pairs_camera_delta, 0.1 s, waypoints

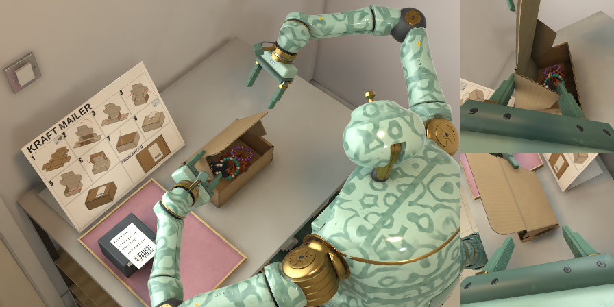R 85 -168 1632, -42 74 53, -57 -67 48, 88. L -58 34 1613, 41 -50 76, 57 79 21, 69. Base. Camera 1463, 0 -59 -81

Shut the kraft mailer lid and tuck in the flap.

R: position x=-55 y=+26 z=-32 rotation rx=+0.0 ry=-4.6 rz=-7.3 | L: position x=+1 y=+1 z=+0 rotation rx=-0.4 ry=-0.4 rz=+0.3 grip=-13 | base forward=+0 left=+1 turn_left=+0.0
